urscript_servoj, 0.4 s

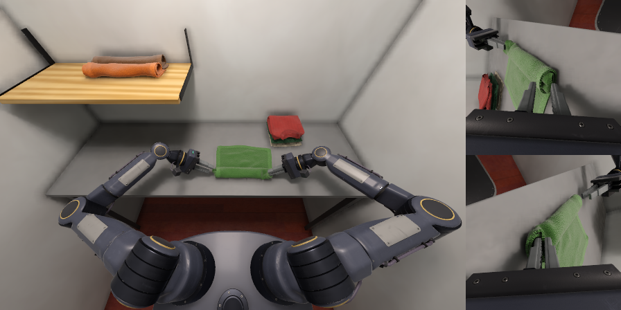R joints 69 68 71 102 -32 58 -151, 435 -181 838, 0 83 -56, 38 51 77, 5. L joints 64 84 87 106 -58 64 -135, 444 113 855, 0 -81 -59, -20 57 -79, 24. Torso joints 462. Base. Head 0 52. Camera 48 0 1469, 61 0 -79, 0 -100 0
servoj([1.2116, 1.1872, 1.2357, 1.7761, -0.5526, 1.0079, -2.6423]) # right
rq_move(244) # right
servoj([1.1121, 1.4743, 1.5112, 1.8413, -1.0080, 1.1177, -2.3501]) # left
rq_move(198) # left
set_torso([0.462])
set_base([0.000, 0.000, 0.0000])
set_head([-0.0004, 0.9082])

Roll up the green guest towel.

rq_move(255) # right
servoj([1.1155, 1.5159, 1.5197, 1.8334, -0.9917, 1.1030, -2.3869]) # left
set_base([0.000, 0.000, -0.0001])
set_head([0.0023, 0.9064])
